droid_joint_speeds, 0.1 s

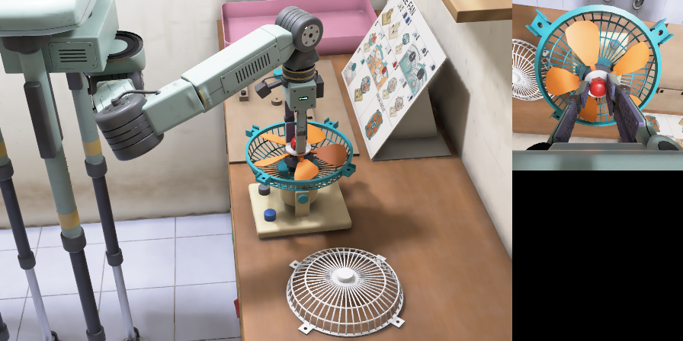R joints 80 107 -69 111 -66 103 -154, 614 -149 189, 0 0 -100, -19 98 0, 28. Torso joints 609. Base. Camera 578 -1473 1084, -3 81 -59, 100 2 -3

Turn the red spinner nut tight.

[0.12, 0.24, -0.13, 0.03, 0.16, -0.23, 1.65, 1.00, 0.000, 0.000, 0.000, 0.00]
